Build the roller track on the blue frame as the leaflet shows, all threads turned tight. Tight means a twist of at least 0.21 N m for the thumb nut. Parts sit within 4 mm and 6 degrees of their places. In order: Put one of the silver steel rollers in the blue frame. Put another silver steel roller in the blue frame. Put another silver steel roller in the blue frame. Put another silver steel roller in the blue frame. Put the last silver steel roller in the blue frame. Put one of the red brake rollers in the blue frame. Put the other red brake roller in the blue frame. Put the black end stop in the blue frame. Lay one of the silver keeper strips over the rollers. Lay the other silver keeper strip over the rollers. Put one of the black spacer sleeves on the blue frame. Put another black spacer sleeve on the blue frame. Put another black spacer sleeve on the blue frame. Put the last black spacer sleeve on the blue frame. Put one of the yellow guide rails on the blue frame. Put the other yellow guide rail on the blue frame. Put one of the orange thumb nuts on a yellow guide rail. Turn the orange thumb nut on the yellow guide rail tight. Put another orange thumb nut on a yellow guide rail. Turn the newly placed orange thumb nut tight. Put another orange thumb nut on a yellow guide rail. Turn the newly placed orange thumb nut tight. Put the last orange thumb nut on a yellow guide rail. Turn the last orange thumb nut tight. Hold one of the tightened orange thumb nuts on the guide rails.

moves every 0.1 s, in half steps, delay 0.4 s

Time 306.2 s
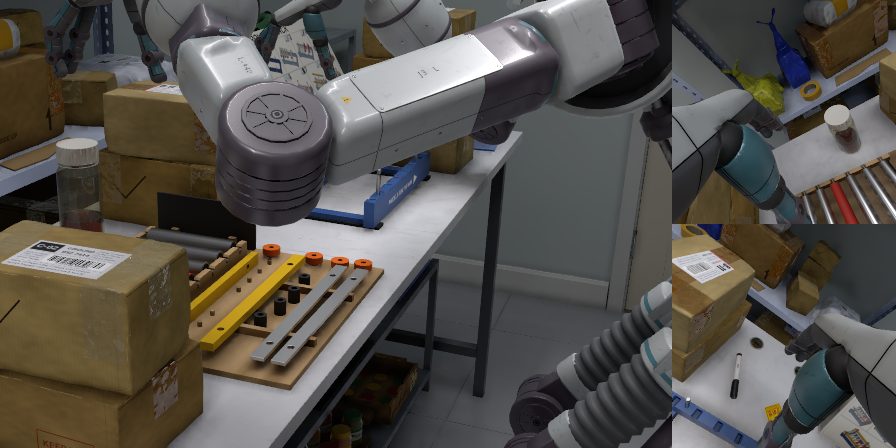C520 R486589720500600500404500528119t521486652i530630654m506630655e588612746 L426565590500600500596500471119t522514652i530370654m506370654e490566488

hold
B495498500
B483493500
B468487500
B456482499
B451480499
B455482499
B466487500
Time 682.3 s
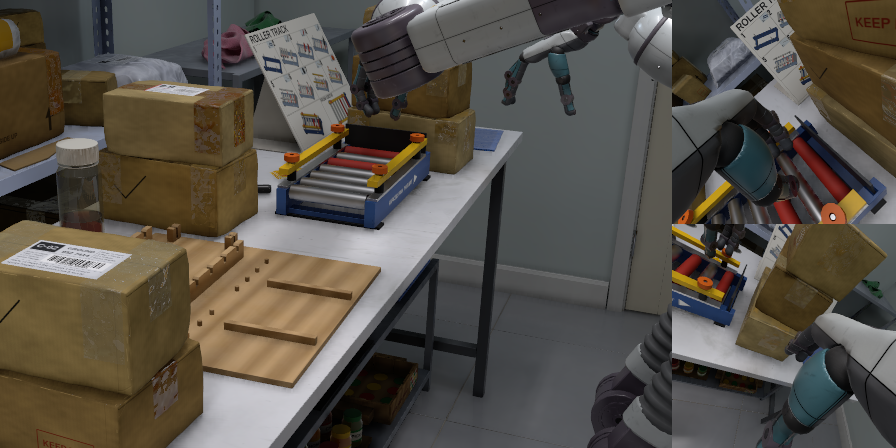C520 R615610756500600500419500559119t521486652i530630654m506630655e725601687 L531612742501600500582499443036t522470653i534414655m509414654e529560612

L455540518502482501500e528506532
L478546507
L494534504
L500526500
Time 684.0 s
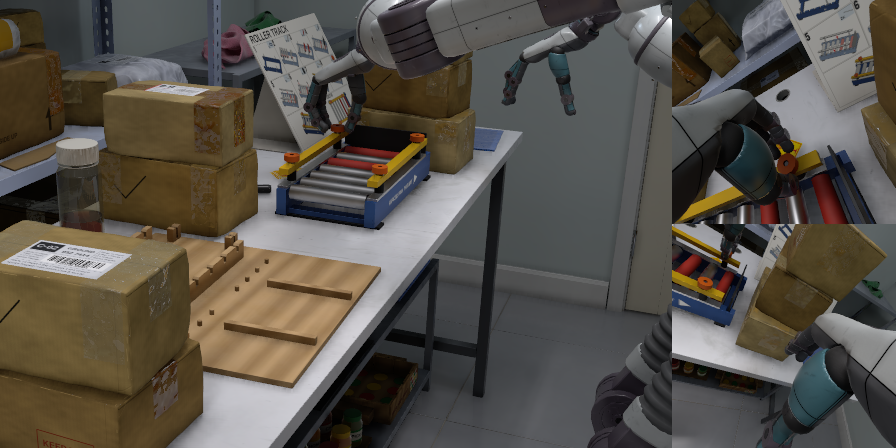C520 R615610756500600500419500559119t521486652i530630654m506630655e725601687 L509622751501600501597499475028t522467653i534420655m509418654e539556627

L501500498501538498500t500501500m500505500e472496468
L501498498500538500500t500499500m500501500
L500498500500538500500t501487497i499506498m499505497
L502502501501538498500t502475493i498512497m499510495
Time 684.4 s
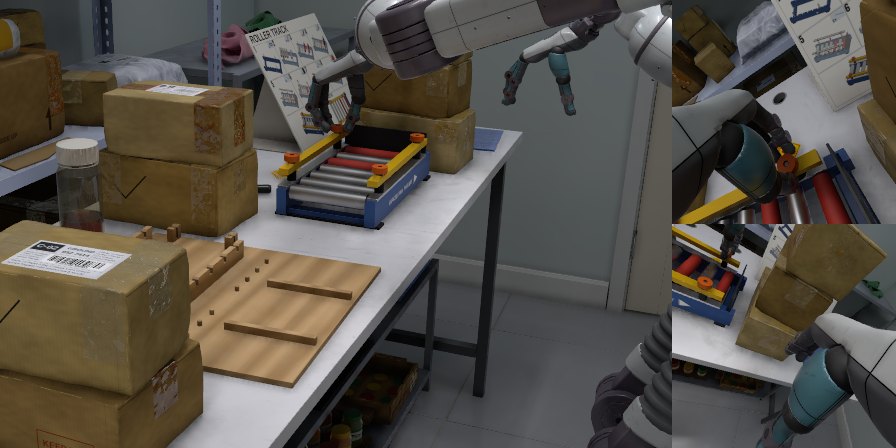C520 R615610757500600500419500559119t521486652i530630654m506630655e725601687 L509623751500600500594500467024t521467653i534423655m509424655e537556625

L502500501501536498500t502475492i498513496m499510495
L500498500501536498500t501478493
L502498501501538498500t501476493i497515496m500509496e481492479
L502498501501538498500t501474491i497517494m500510495
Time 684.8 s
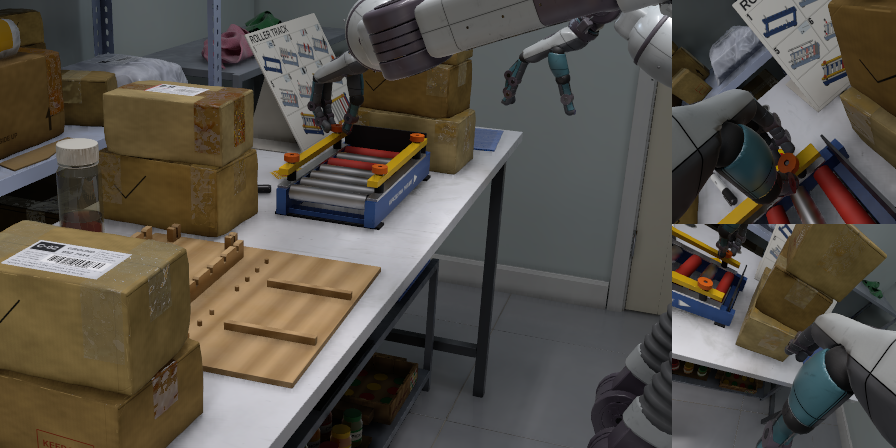C520 R615610756500600500419500559119t521486652i530630654m506630655e725601687 L508623750500600500580500441020t522465653i534422654m509427654e531555618

L504498502501538498500t502471490i497519494m500510495
L504498502500538500500t501472490
L505498503500538500500t501471490i497521493m499510496
L505498503501536498500t499471489m499509496
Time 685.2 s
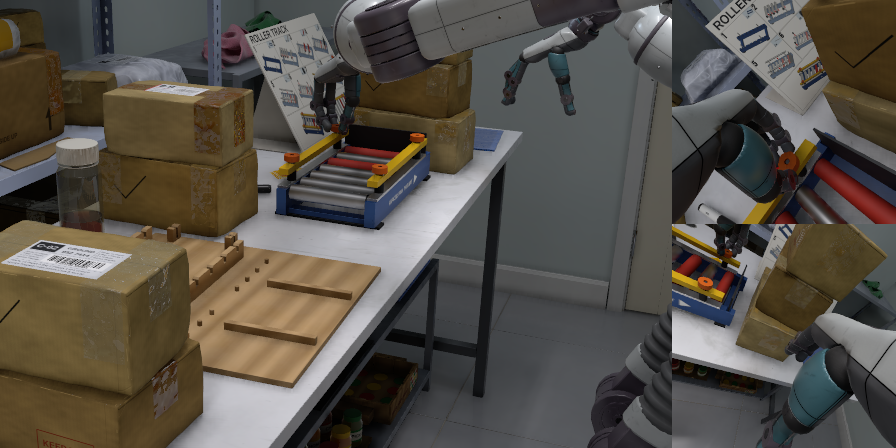C520 R615610756500600500419500559119t521486652i530630654m506630655e725601687 L508623750500600500565500424016t523462652i534422655m508430653e529555614

L505498503501530498500
L508500502500522500500i497523492m500506497
L506500501500516500500e496492503
L506500501499514497500t497471489m500503498
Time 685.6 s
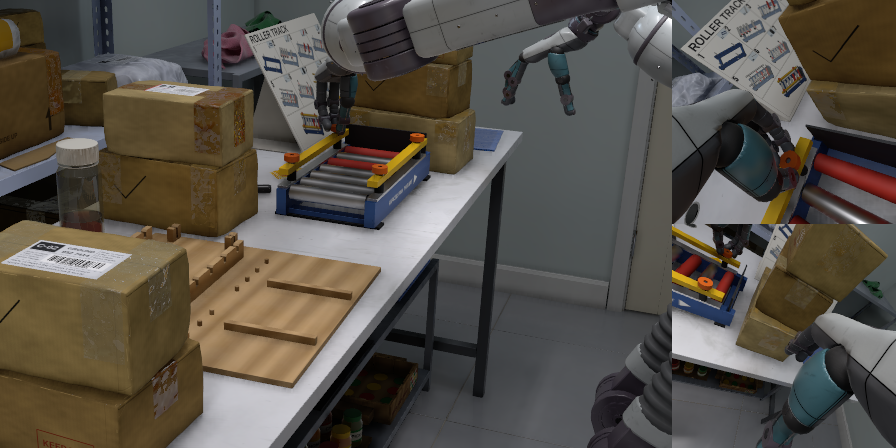C520 R615610756500600500419500559119t521486652i530630654m506630655e725601687 L508623750500600500541500409015t525462653i533421655m508433652e527554612

L508500502499514497500
L502500501500500500500
Lt496471489i498524491m500500501
hold
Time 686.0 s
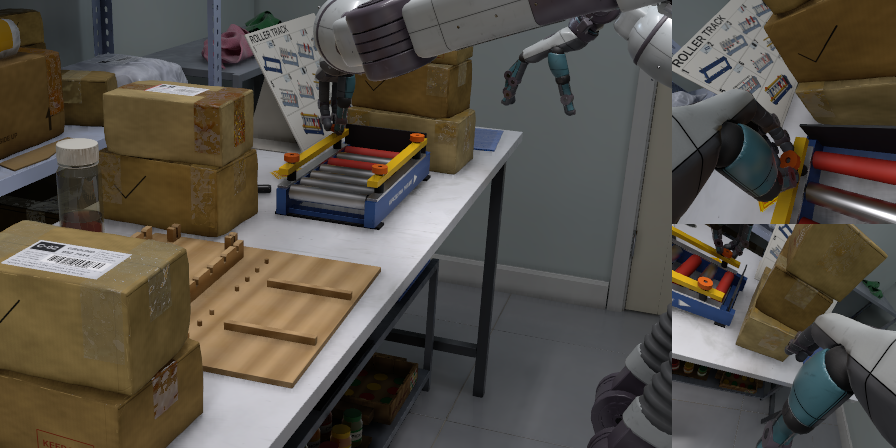C520 R615610756500600500419500559119t521486652i530630654m506630655e725601687 L508623750500600500529500404013t525461653i533420655m508435651e526553611

L502500501
hold
L500500500500500500500t495471489
hold
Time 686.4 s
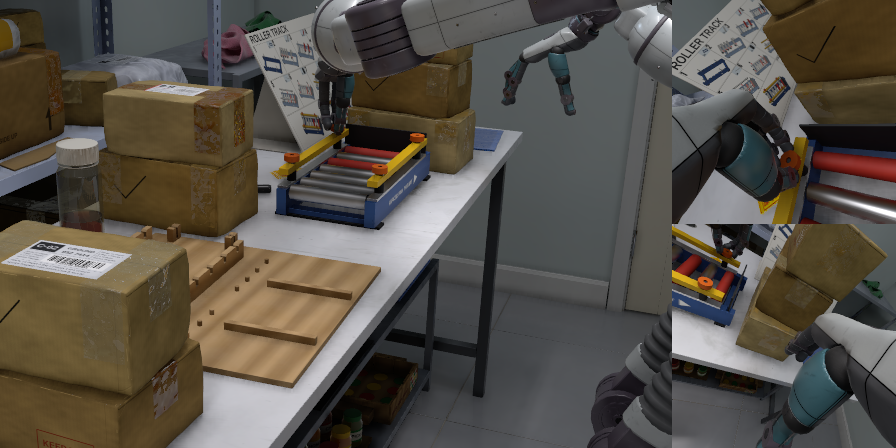C520 R615610756500600500419500559119t521486652i530630654m506630655e725601687 L507623750500600501528501404013t525461653i533420655m508436651e526553611

hold
hold
Lt495471489m501499500
L500500500500500500500
hold
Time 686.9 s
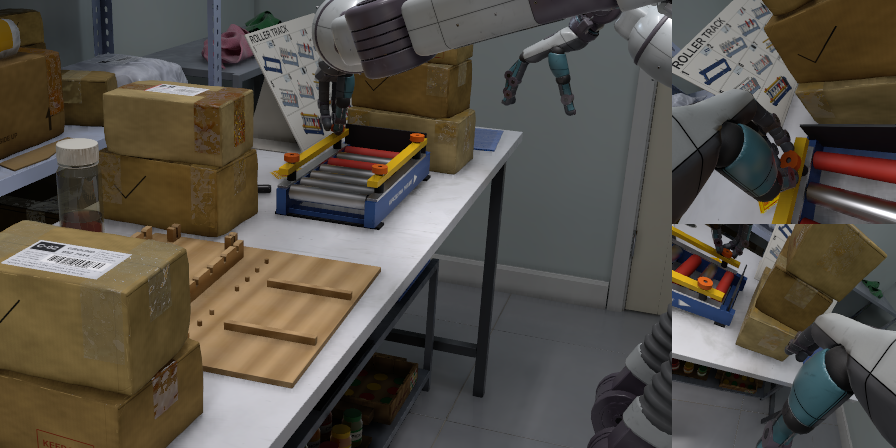C520 R615610756500600500419500559119t521486652i530630654m506630655e725601687 L507623750500600501529501404013t523461653i533420655m508436652e526553611

hold
hold
Lt496482494i498515495
Lt499497499i500503499
Lt500501500i500499500
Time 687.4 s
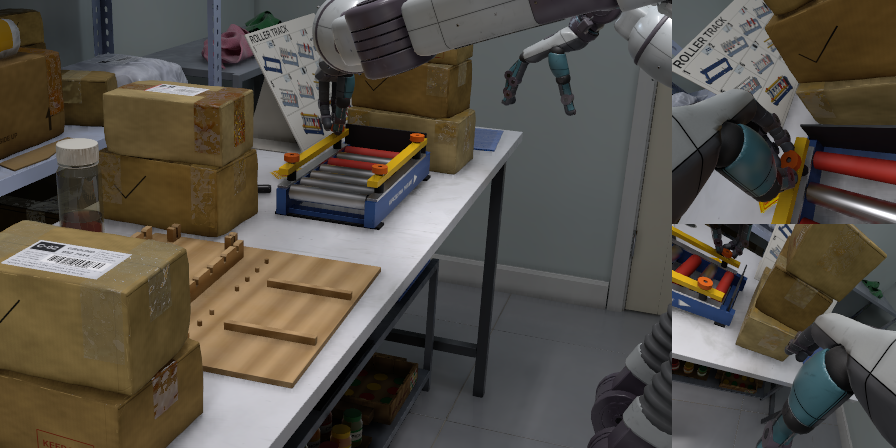C520 R615610756500600500419500559119t521486652i530630654m506630655e725601687 L507623750499600501530501405013t523461653i534420655m509436651e526553611

Lm500499500
Lt499500500i500499500m500498500
Lt499500500m500497500
Lt499503500i500496500m500494501
Lt499508500i499494499m500483502
Lt499511500i499491499m500476503
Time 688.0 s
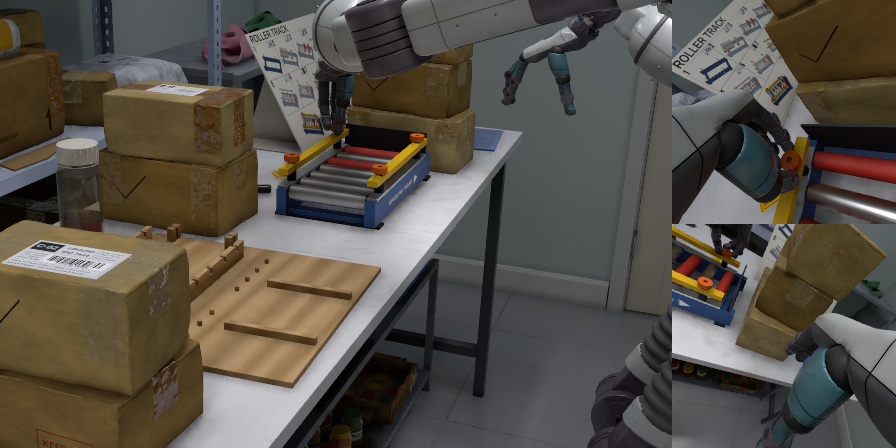C520 R615610756500600500419500559119t521486652i530630654m506630655e725601687 L507623750499600501529501404017t523464653i534418656m509436651e526553611

Lt499511500i500491499m500470502
Lt499511500i500491500m500482501
Lt500510500i500491500m500490501
Lt500507500i500495500
Lt500503500
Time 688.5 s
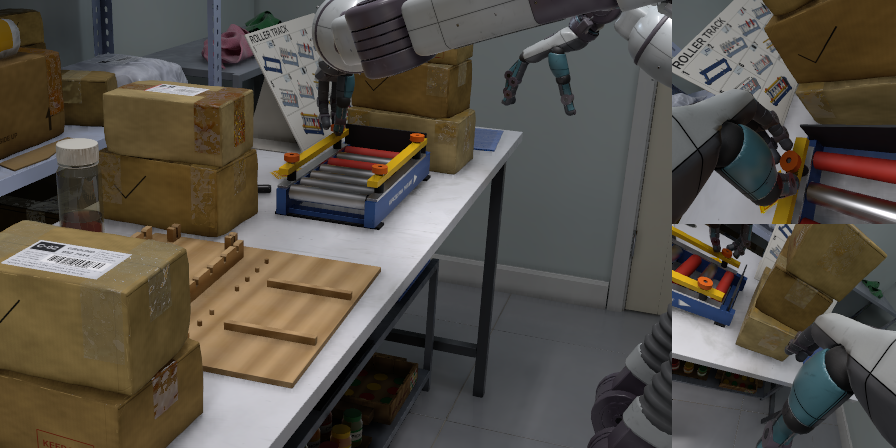C520 R615610756500600500419500559119t521486652i530630654m506630655e725601687 L507622750500600501528501404034t522470653i533412655m509421653e526553611

hold
hold
L500498500
L500492500498502499500
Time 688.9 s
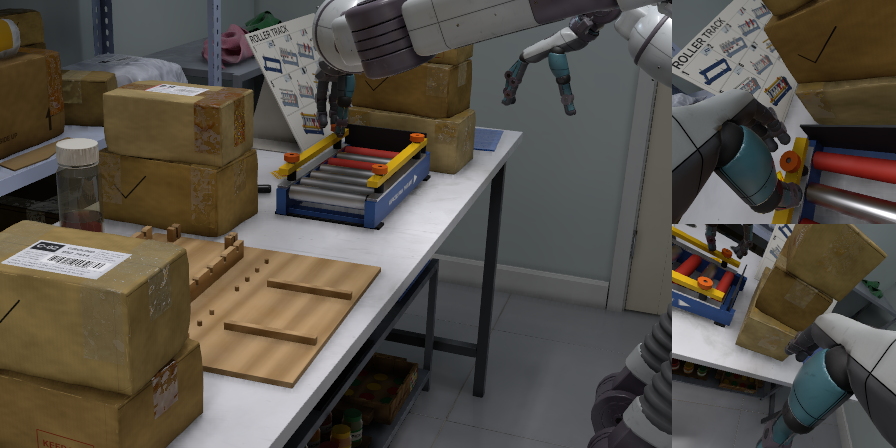C520 R615610756500600500419500559119t521486652i530630654m506630655e725601687 L507623750500600501529501404061t521483653i533401655m509402654e526553611

L502484501
L502470501500502500500
L500454500
L500426500
L500406500e479450496
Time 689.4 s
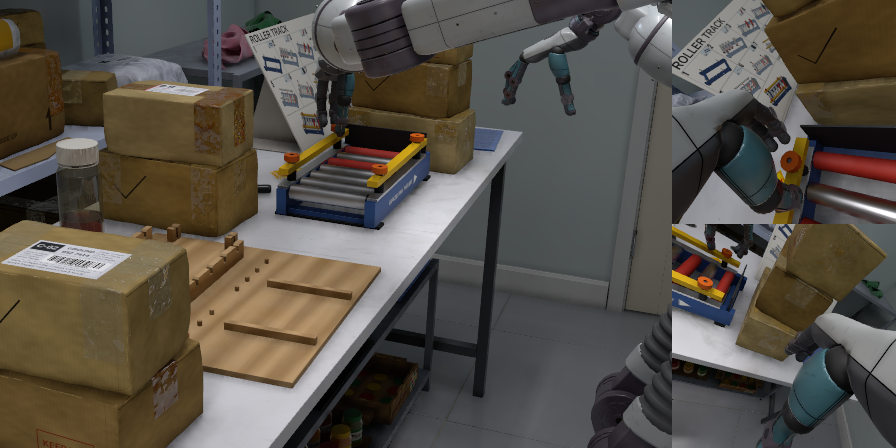C520 R615610756500600500419500559119t521486652i530630654m506630655e725601687 L507621750500600500528500404061t521483653i533401655m509402654e526552611

L502394501e479440498
L499400502e476426499
L500420500e479430501
L498446499e487450500
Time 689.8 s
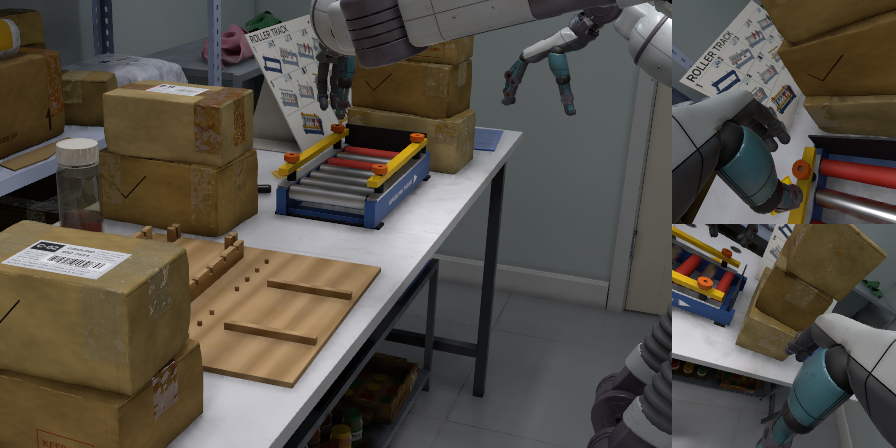C520 R615610756500600500419500559119t521486652i530630654m506630655e725601687 L508610750500600501527501404061t521483653i533401655m509402654e524549610

L500474500
L500494500
hold
hold
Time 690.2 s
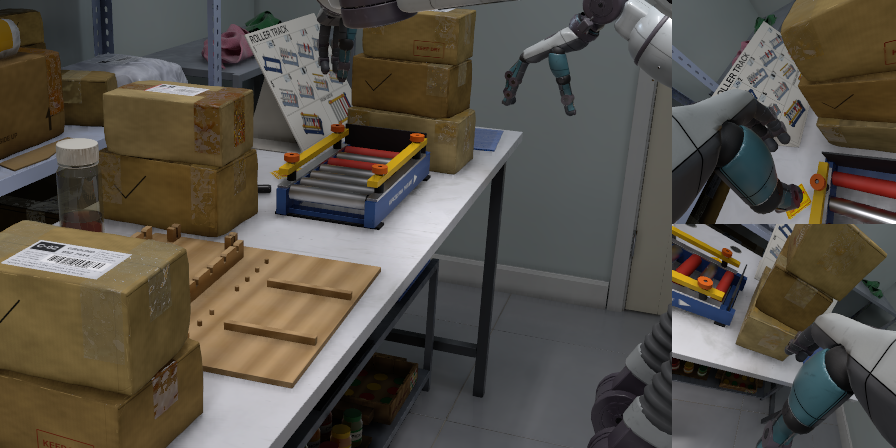C520 R615610756500600500419500559119t521486652i530630654m506630655e725601687 L508592750499600501527501404061t521483653i533401655m509402654e519535610

hold
hold
hold
L501502503
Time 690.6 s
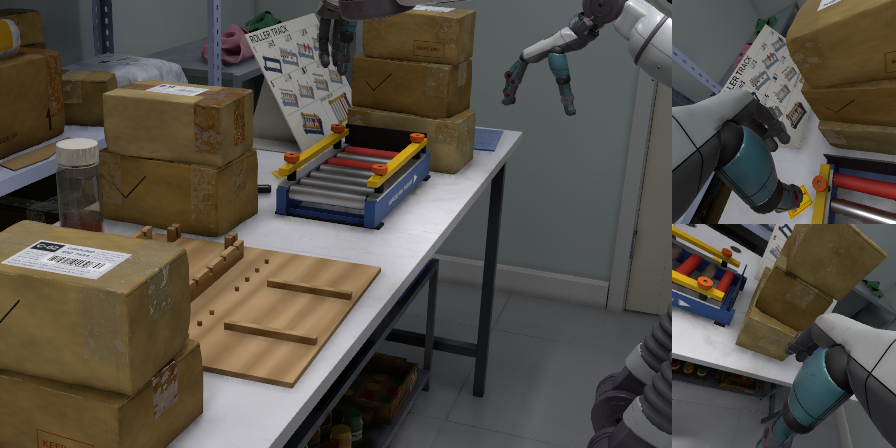C520 R615610756500600500419500559119t521486652i530630654m506630655e725601687 L508590750500600501527501404061t521483653i533401655m509402654e518533609

hold
hold
hold
hold
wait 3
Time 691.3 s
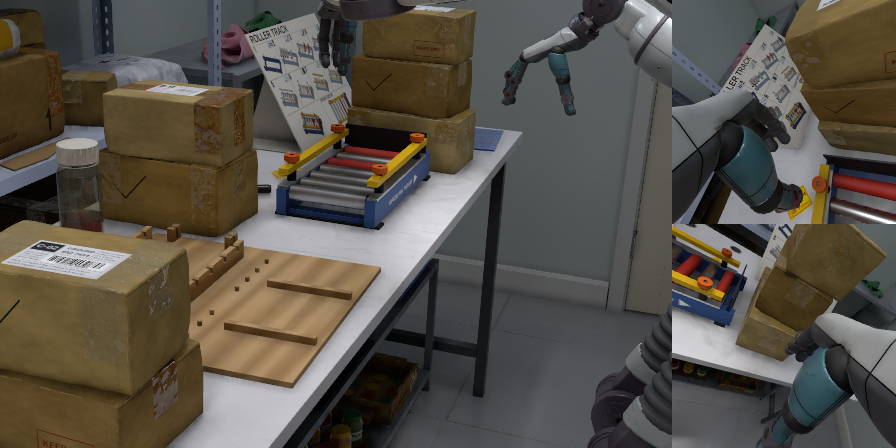C520 R615610756500600500419500559119t521486652i530630654m506630655e725601687 L508590751500600501527501404061t521483653i533401655m509402654e519533610

hold
hold
hold
hold
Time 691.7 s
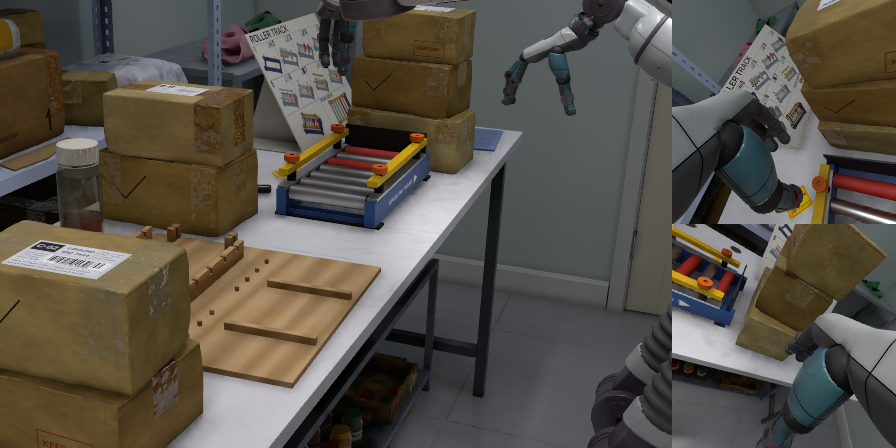C520 R615610756500600500419500559119t521486652i530630654m506630655e725601687 L508590751500600501527501404061t521483653i533401655m509402654e519533610

hold
hold
hold
hold
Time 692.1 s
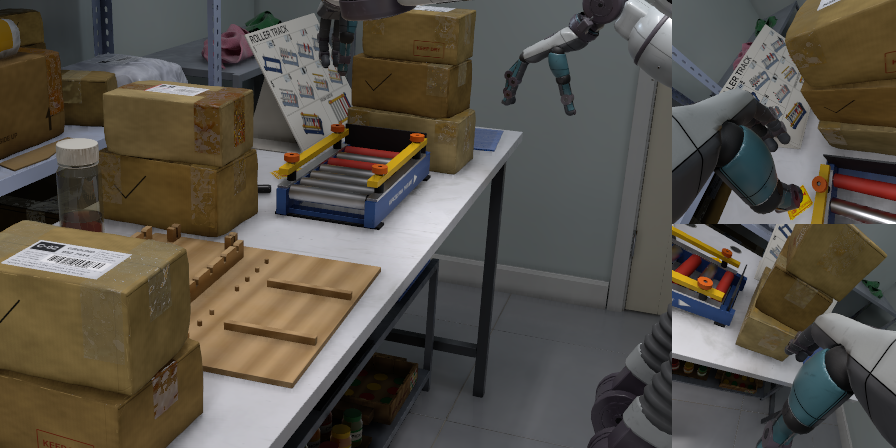C520 R615610756500600500419500559119t521486652i530630654m506630655e725601687 L508590751500600501527501404061t521483653i533401655m509402654e519533610

done
